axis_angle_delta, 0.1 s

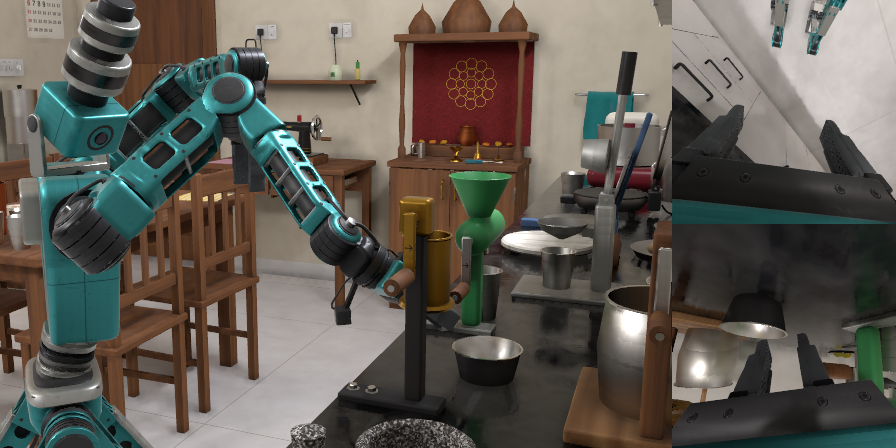R 542 -415 77, 75 -26 -61, 15 96 -22, 33. L 344 -42 252, 0 0 -100, 0 100 0, 94. Camera -43 -1416 456, 37 91 -20, 93 -38 -1

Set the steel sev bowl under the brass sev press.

right position: 0.1 0.0 0.0; rotation: 0.74 -0.62 -0.25 0.1
left position: 0.0 0.0 0.0
